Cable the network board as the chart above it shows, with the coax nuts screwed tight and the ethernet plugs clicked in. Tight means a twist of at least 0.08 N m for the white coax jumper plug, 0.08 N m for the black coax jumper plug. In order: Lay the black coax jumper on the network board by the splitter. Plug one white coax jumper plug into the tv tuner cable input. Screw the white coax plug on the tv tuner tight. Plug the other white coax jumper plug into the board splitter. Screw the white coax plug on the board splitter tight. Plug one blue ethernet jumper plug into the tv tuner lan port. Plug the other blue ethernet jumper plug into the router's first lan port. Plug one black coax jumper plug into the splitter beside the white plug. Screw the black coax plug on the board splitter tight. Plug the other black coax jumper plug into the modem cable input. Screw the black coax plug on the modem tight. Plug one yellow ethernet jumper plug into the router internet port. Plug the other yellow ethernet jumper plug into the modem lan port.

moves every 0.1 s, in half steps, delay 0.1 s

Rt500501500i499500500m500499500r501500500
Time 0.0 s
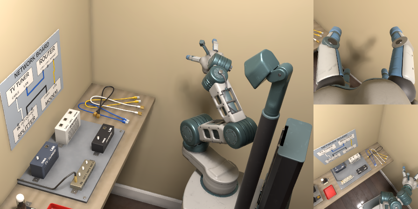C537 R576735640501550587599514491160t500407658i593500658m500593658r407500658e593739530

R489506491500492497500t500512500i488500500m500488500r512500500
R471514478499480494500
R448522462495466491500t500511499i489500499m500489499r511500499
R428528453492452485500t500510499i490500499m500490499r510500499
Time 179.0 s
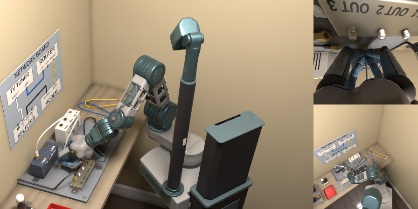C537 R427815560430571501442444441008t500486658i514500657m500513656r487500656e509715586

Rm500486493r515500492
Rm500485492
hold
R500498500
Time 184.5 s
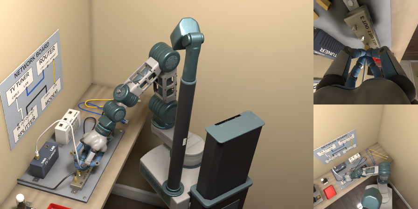C537 R447806545453579461521467408011t500485658i515500657m500515656r486500657e524711605

Rm500506501r492500500
Rm500499500r500500499
R500500500500500497500r503500500
R498504499498496496500r504500500
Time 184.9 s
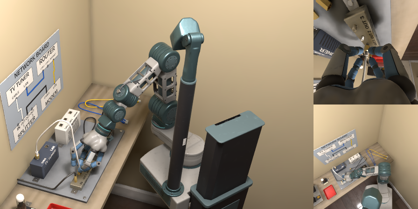C537 R447806545453579461521467408030t500477658i523500657m500526658r473500657e524711605

R497510497496492492500
R496514499496482489500
R494516501495470488500
R492514501493456489500
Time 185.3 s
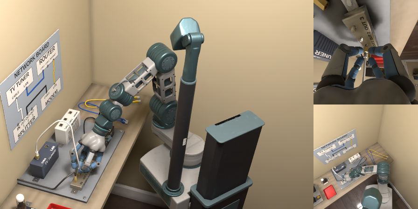C537 R447808544460581457525464410027t500477658i523500657m500524658r477500657e520712604

R492514501495446491500
R492512501497440495500
R493508502498442499500
R496504502500464500500
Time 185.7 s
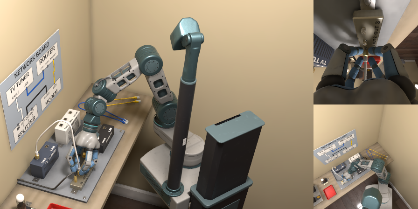C537 R446811544481581445549459423027t500477658i523500657m500524658r477500657e507716605

R500502500
hold
hold
R500500500498502499500t500506500i495500500m500495500r505500500
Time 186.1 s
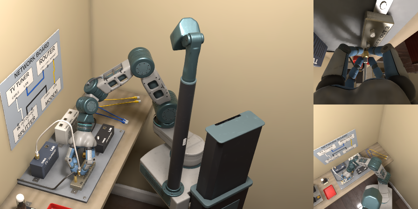C537 R446812544494581442565459436027t500477658i523500657m500524658r477500657e501719605

R500500500498504499500
R500500500500506500500t500506500i495500500m500494500r505500500
R503500500500510500500t500500499i495500500m500494500r505500500
R504500498500522500500i499500500m500494500r505500500
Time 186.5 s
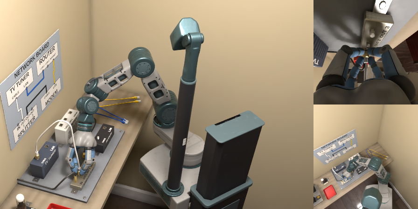C537 R445812544493581442563458434019t500482658i519500658m500520658r481500657e502718605

R504500498500536500500t500506497i495500497m500494497r505500497
R505500497500564500500t500512495i487500493m500487492r512500493
R508502496501588498500t500517492i479500488m500480487r520500488
R511500493503600500500t500517492i477500487m500477486r521500487
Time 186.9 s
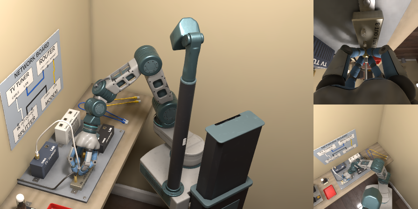C537 R446812544477581446541458419015t500483657i517500657m500517658r484500657e510715604

R509500492503602500500
R508500491500602500500
R506498490499604502500t500515492e486510423
R503498490499604502500e472516399
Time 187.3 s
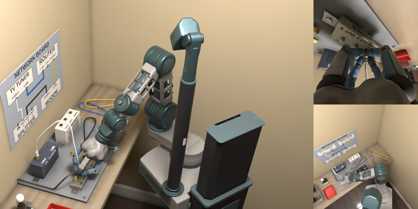C537 R446812544447582477475459412013t500484657i516500657m500516657r484500657e519711597

R502498488499604502500
R499498489500604500500
R499498489500598500500
R499498492502562501500
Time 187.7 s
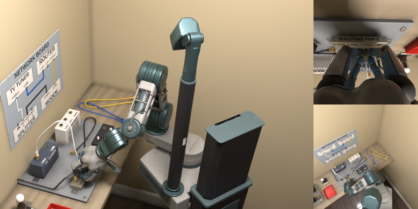C537 R446812543446582520422459453013t500484657i516500657m500516657r485500656e512716574

R501498496502524501500
hold
hold
R503498497500496500500t500511494i483499491m500483490r516499491
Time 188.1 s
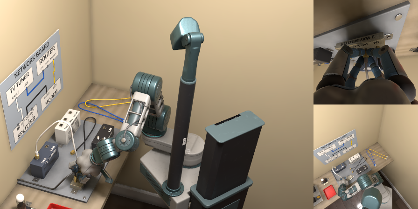C537 R446812543453581535412459477013t500484657i516500657m500516657r485500656e508719564

R501496498500492500500t500504498i494500497m500494497r506500497
R503496500499482502500t500499500i501500500m500501500r499500500
R503494500499468502500t500497500i503500500m500503500r497500500
R503492503500438500500t500496500i505500500m500505500r496500500
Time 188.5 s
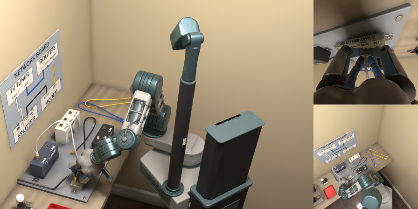C537 R446812543452581533413459473015t500483657i517500657m500517657r484500657e509718566

R502494507501412498500
R503496513500398500500i502500500r498500500
R501500511500394500500
R503502505500392497500
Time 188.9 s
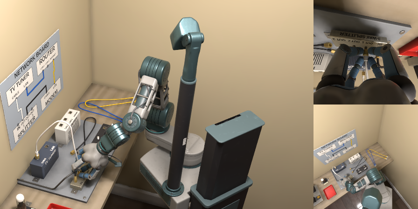C537 R446811543442581505437459434023t500479657i521500657m500522657r480500657e516713586

R498500506500394500500t500499500
R492498509497396500500i501500500r499500500
R490498509498396499500t500499500m500501500
R486502507498394499500t500499500r498500500
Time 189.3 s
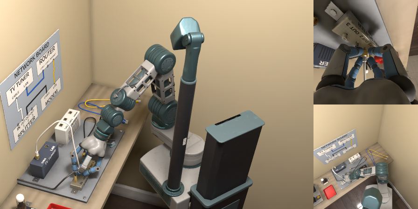C537 R447811543455582463501460409024t500478657i522500657m500522657r479500657e519712602

R486506507498400499500
R492508506498436499500
R498506506500474500500
hold
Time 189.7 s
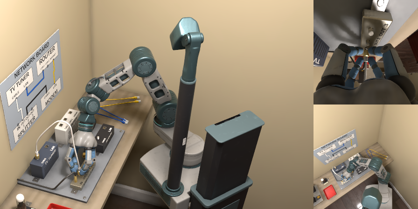C537 R445811544493581442563459434026t500477657i522500657m500523657r477500657e502718605

hold
hold
hold
R501500498500502500500t500505500i496500500m500495500r509500500
